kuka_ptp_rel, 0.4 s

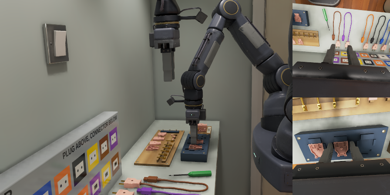R joints -19 40 4 114 -35 39 53, 387 -65 47, 0 0 -100, 0 -100 0, 42. L joints -15 7 -9 87 -19 88 7, 413 269 326, -1 0 -100, 0 100 0, 30. Torso joints 514. Base. Camera 269 1054 417, 25 -95 -18, -97 -25 -5

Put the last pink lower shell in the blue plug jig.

R: PTP_REL {A1 0.08, A2 -1.56, A3 0.84, A4 -0.51, A5 1.09, A6 2.09, A7 -0.92}
